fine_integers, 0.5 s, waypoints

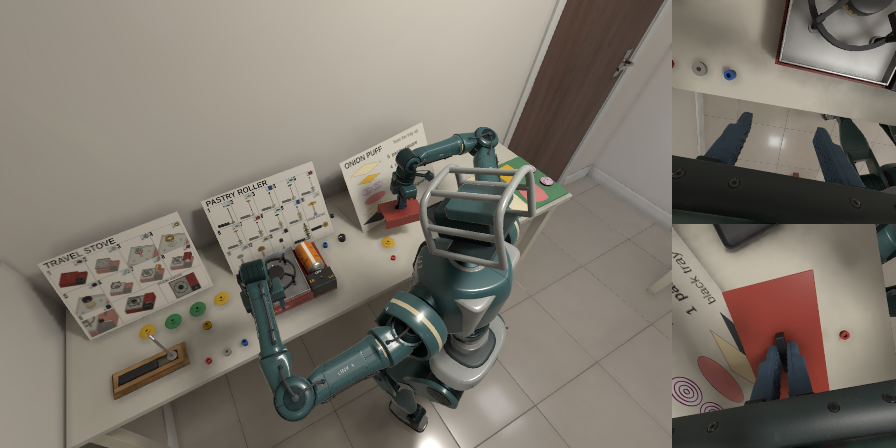R 353 -203 158, 1 0 -100, -85 53 -1, 9. L 402 397 161, 1 0 -100, -40 -92 -1, 69. Base. Camera -90 588 1101, 46 -46 -76, -75 -67 -5
35301,-20283,15816,-15244,27423,-60,916,40154,39714,16148,-30707,6456,-145,6907,0,0,0

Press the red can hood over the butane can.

35330,-20300,15852,-15300,27390,102,0,40200,39688,16085,-30699,6454,-141,6907,1552,7007,405
